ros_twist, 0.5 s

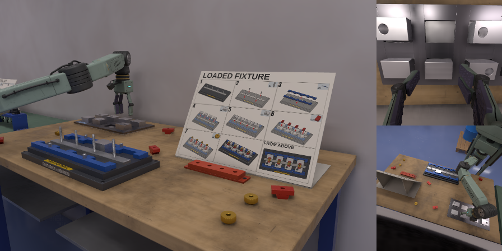R 808 238 929, -1 0 -100, -40 92 0, 74. Base. Camera 448 -1133 1164, 44 87 -22, 89 -46 -2

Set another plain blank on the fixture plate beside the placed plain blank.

twist: {linear: {x: 0.001, y: 0.000, z: -0.052}, angular: {x: 0.00, y: 0.00, z: -0.02}}
gripper: {position: 0.064}
cmd_vel: {linear: {x: 0.000, y: 0.000}, angular: {z: 0.000}}
